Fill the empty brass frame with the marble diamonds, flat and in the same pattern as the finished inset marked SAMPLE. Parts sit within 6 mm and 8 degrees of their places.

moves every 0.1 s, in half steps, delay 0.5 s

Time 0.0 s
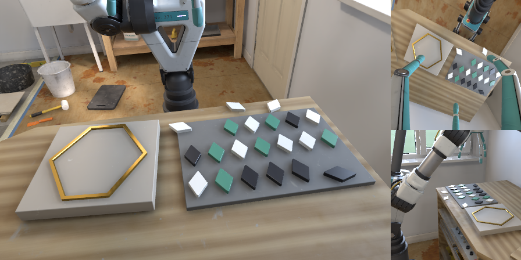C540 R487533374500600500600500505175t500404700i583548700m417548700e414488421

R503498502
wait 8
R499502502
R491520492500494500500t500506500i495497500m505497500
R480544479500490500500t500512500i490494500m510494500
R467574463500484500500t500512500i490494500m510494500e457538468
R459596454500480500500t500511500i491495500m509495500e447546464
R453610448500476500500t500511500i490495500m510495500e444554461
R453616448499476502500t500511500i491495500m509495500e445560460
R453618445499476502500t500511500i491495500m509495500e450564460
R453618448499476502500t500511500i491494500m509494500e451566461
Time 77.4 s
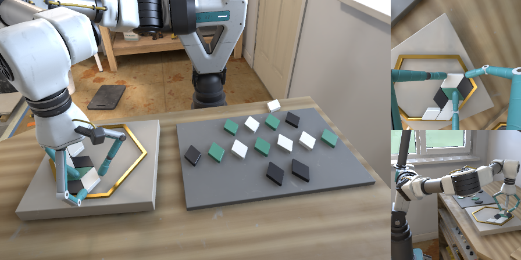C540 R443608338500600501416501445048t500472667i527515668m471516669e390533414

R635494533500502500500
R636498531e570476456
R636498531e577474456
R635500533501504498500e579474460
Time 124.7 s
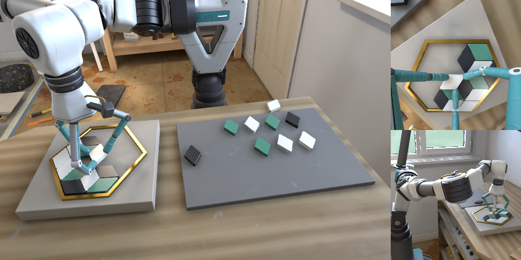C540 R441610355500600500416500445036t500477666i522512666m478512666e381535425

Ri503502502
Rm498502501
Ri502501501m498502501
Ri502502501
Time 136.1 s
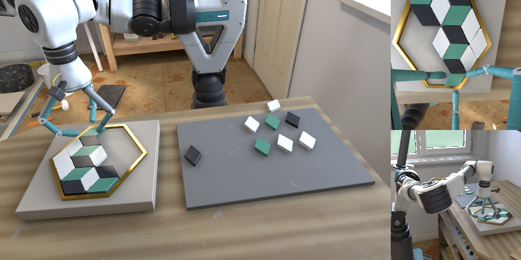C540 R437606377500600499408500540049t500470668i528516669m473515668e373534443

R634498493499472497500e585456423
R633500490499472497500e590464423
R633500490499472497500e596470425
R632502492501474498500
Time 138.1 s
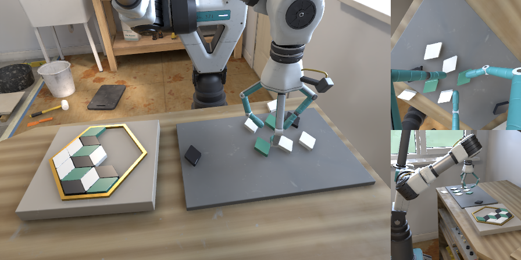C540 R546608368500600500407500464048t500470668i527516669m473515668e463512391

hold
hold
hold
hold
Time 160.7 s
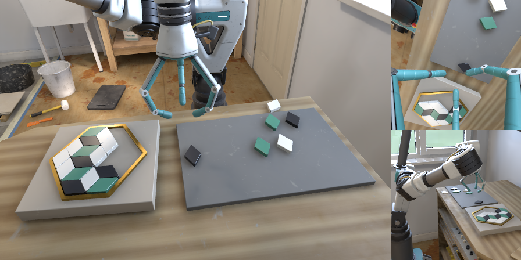C540 R495591372499600492502492400047t500470674i526515675m474515675e409515407

R627526544504500498500t500506497i493496497m508496496e612496465
R620526544506500499500t500509495i490494495m510494494e608502470
R611528540507502497500t500495498i506503497m494503496e600508475
R588528531t500497499i505503498m495503498
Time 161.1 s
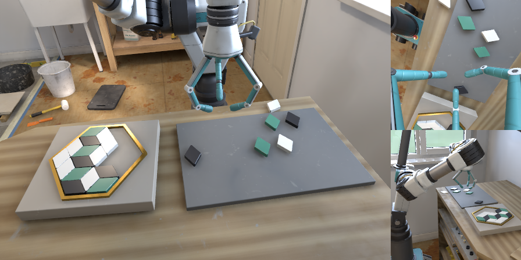C540 R517595380499600495501495400042t500472672i523514673m476514673e429510399

R565526523504502498500t500493501i509505500m491505500
R536528515
R517534507
R505536503
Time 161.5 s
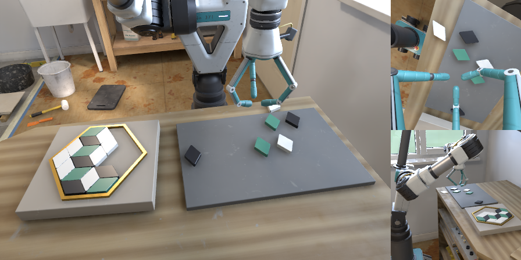C540 R538600388499600498501498400030t500477667i518510668m483510668e449509394

R503534502t500499500
R501530503
R501526503
R501518503
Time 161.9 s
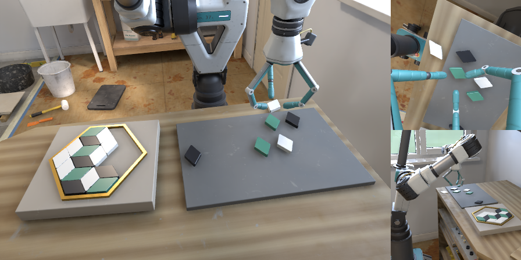C540 R546606391499600500500500400047t500470668i526515668m474515668e457511392

hold
hold
hold
R503508499
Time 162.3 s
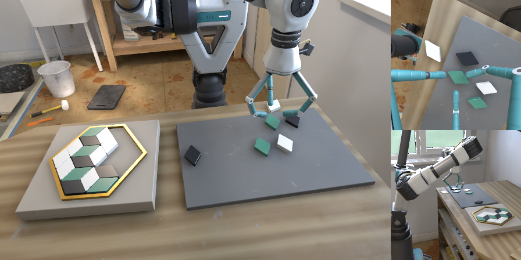C540 R546612391500600500500500400048t500469668i526515668m474515668e458513391

R503518499
R503522499
R503520499
hold
hold
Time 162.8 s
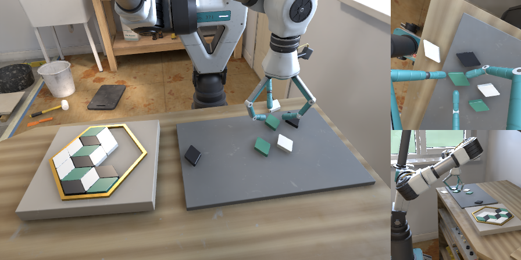C540 R546612391500600500500500400048t500469668i526515668m474515668e458514390

hold
Rt500503499i498499499m502499499
Rt500509499i493496499m507496499
Rt500501500i499500500m501500500
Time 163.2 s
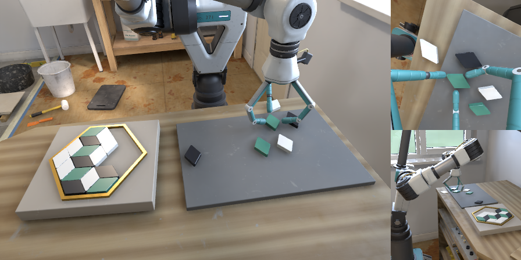C540 R546616390500600500500500400048t500469668i526515668m474515668e459516389

Rt500503498i496498498m504498498
Rt500503497i496497497m504497497
Rt500505498i495497498m505497498
R502500504
Ri496498499m504498499
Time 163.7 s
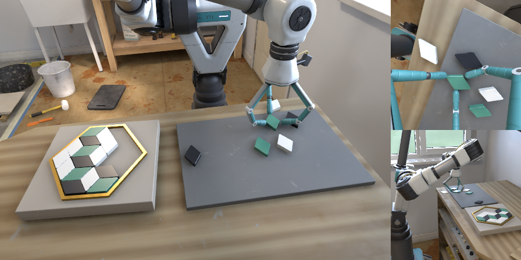C540 R546616390500600500500500400040t500474668i523513668m477513668e459516389

Rt500502499i495497498m505497498
Rt500503499i494497498m506496498
Ri493496497m507496497
R501496503t500504499i492496497m508496497e498494503
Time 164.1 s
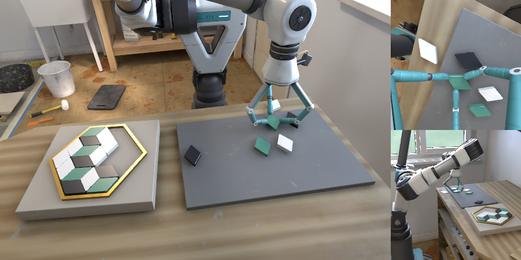C540 R546616390500600500500500400036t500477665i522512666m478512666e459516389

R501486503t500505498i492495496m509495496
R497478501t500506498i491495496
R488474496498506499500t500504498i493496497m507496497
R468478490500512500500
R445482481500520500500
R422488473500526500500t500505498
R400492465499530502500e404496519
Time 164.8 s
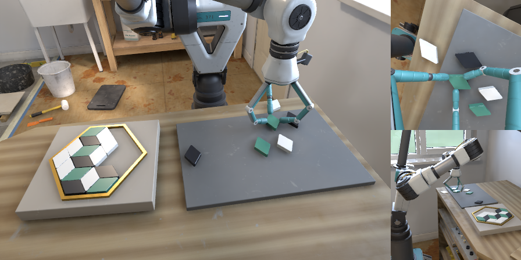C540 R546614390500600500500500400036t500477666i522512666m479512666e459514390

R388494461499532502500e395498525
R382496460499532502500e392502530
R383494458500532500500e392508533
R381494457502534501500
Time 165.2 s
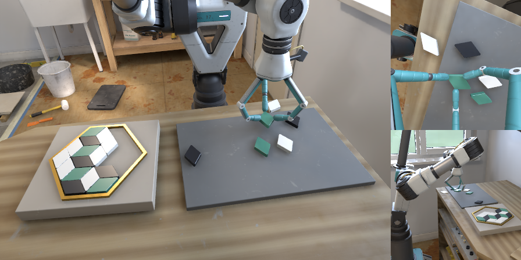C540 R536612386501600500487500401036t500477666i522512666m479512666e450513392

R381492457501534503500
R383490458501534503500
R383488458499532502500e410518545
R382486460499534502500e411518551
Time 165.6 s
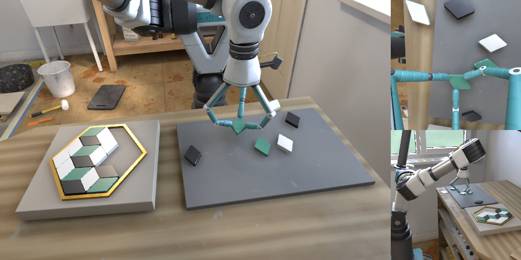C540 R515611379501600500469500405036t500477666i522512666m479512666e431513396

R382484460499534502500e418518552
R382482460499534502500e424524550
R383482458501532503500e430524549
R383484458501532503500e437526546
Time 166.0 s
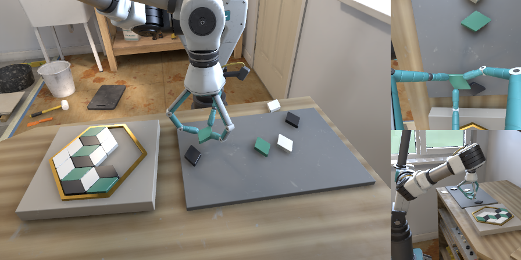C540 R495610371500600500450500413035t500477666i522512666m479512666e414516403

R388488459499534502500
R391490461499534502500
R405492466499532502500t500505500i494497499m506497499
R425494475501528503500t500506499i494497499m506497499
